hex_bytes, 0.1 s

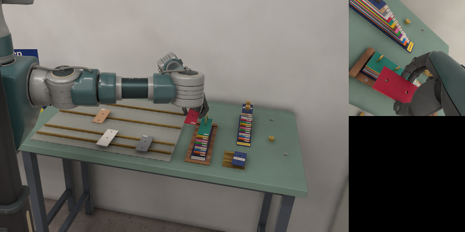R 105 671 1262, -1 100 -1, 98 0 -21, 43, tips 15 17 125, 24 74 126, 6 74 126, -10 40 63, -21 39 57. Base. Camera 768, 2 48 88, 100 -4 0

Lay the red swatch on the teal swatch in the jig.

82483F7FD800800800B66800800800800800800800800800800800800800800800800800800
